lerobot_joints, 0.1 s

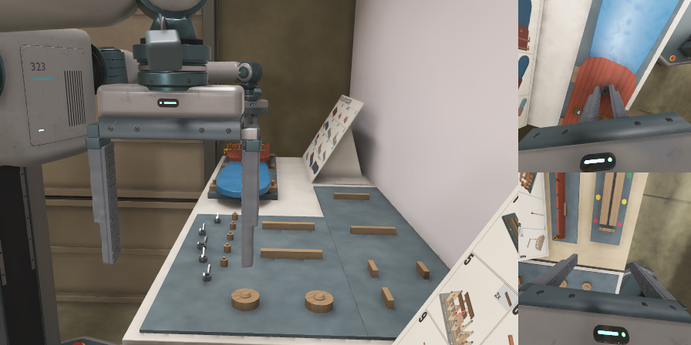R joints 101 55 -94 87 -84 95 -73, 641 -418 177, 0 0 -100, -96 -28 0, 128. L joints 96 101 -96 114 89 -91 -31, 361 623 85, 0 0 -100, -69 -72 0, 21. Torso joints 640. Base. Camera 837 -777 360, -29 93 -24, 95 30 2
{"right_j1.pos": 101.2, "right_j2.pos": 55.0, "right_j3.pos": -93.7, "right_j4.pos": 87.4, "right_j5.pos": -84.0, "right_j6.pos": 95.5, "right_j7.pos": -73.5, "right_grip.pos": 100, "left_j1.pos": 96.2, "left_j2.pos": 100.7, "left_j3.pos": -95.6, "left_j4.pos": 113.7, "left_j5.pos": 89.2, "left_j6.pos": -90.8, "left_j7.pos": -30.9, "left_grip.pos": 17, "t1.pos": 639.9, "forward.pos": 0.0, "left.pos": 0.0, "turn_left.pos": 0.0}

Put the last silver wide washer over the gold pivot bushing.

{"right_j1.pos": 101.2, "right_j2.pos": 55.0, "right_j3.pos": -93.7, "right_j4.pos": 87.4, "right_j5.pos": -84.0, "right_j6.pos": 95.5, "right_j7.pos": -73.4, "right_grip.pos": 100, "left_j1.pos": 95.1, "left_j2.pos": 100.7, "left_j3.pos": -97.0, "left_j4.pos": 113.6, "left_j5.pos": 88.4, "left_j6.pos": -88.5, "left_j7.pos": -30.9, "left_grip.pos": 0, "t1.pos": 639.8, "forward.pos": -0.1, "left.pos": 0.0, "turn_left.pos": 0.0}
